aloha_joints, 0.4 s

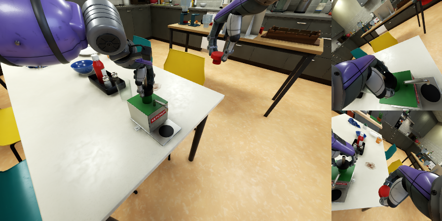R joints 149 47 -85 97 -92 77 -147, 588 -152 276, 0 0 -100, 94 34 0, 34, tips 16 22 124, 23 71 125, 7 71 125, -10 43 56. L joints 149 38 -105 106 76 -61 57, 585 71 158, 0 1 -100, -95 30 0, 44, tips 15 -17 124, 24 -76 126, 6 -76 125, -10 -42 57. Torso joints 254. Base. Head 0 43. Camera 213 0 401, 73 0 -68, 0 -100 0
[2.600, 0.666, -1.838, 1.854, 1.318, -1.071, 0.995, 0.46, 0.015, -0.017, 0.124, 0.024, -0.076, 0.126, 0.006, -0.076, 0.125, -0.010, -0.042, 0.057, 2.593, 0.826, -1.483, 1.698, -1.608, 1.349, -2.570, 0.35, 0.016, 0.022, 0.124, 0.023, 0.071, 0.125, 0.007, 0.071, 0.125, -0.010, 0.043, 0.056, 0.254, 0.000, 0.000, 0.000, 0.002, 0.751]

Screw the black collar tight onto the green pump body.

[2.398, 0.717, -1.611, 1.614, 1.821, -1.011, -0.178, 0.31, 0.017, -0.039, 0.119, 0.023, -0.064, 0.124, 0.006, -0.064, 0.122, -0.010, -0.042, 0.057, 2.594, 0.825, -1.482, 1.696, -1.608, 1.351, -2.571, 0.20, 0.017, 0.040, 0.120, 0.023, 0.062, 0.123, 0.007, 0.061, 0.122, -0.010, 0.043, 0.056, 0.254, 0.000, 0.000, 0.000, 0.001, 0.751]
